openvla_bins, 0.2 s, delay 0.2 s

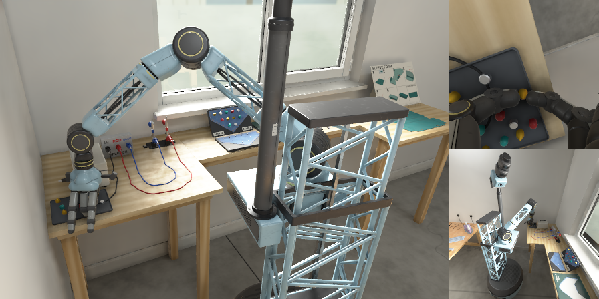R -474 218 1209, -3 92 39, 9 39 -91, 8, tips 0 -18 158, 30 119 162, 0 13 160, -30 119 162. Base. Camera 773, 3 -89 -46

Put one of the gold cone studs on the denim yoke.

143 106 138 131 126 140 0 128 128 128 128 124 130 128 128 128 128 124 130 128 128 128
